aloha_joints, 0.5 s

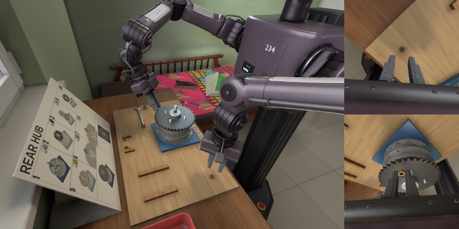R joints 113 26 -118 83 -71 49 10, 489 -89 153, -33 30 -89, -67 -74 -1, 12. L joints 119 47 -125 129 -68 7 31, 371 186 73, 0 0 -100, 69 -72 0, 24. Torso joints 665. Base. Camera 633 459 552, -28 -74 -61, -94 34 2
[2.078, 0.827, -2.182, 2.244, -1.186, 0.126, 0.534, 0.22, 1.980, 0.452, -2.053, 1.445, -1.234, 0.855, 0.166, 0.11, 0.665, 0.000, 0.000, 0.000]

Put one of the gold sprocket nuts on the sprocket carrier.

[2.077, 0.825, -2.182, 2.242, -1.186, 0.126, 0.534, 0.22, 1.950, 0.576, -1.963, 1.642, -1.210, 0.753, 0.328, 0.06, 0.665, 0.000, 0.000, 0.000]
